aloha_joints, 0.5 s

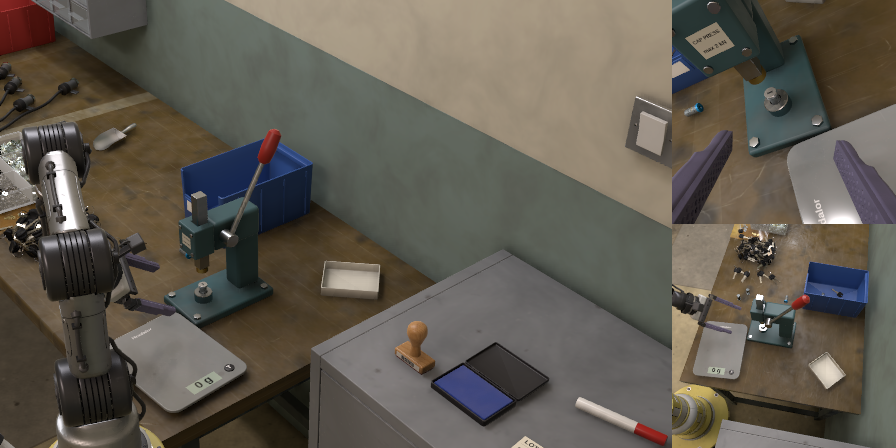R joints -24 6 57 98 -102 43 9, 443 23 100, 63 -45 -63, -77 -46 -43, 80. Camera -973 -364 1186, 84 5 -55, 8 -100 3
[-0.420, 0.098, 0.991, 1.704, -1.789, 0.755, 0.150, 1.00]

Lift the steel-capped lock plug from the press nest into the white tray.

[-0.382, 0.345, 1.054, 1.564, -2.067, 1.058, -0.121, 1.00]
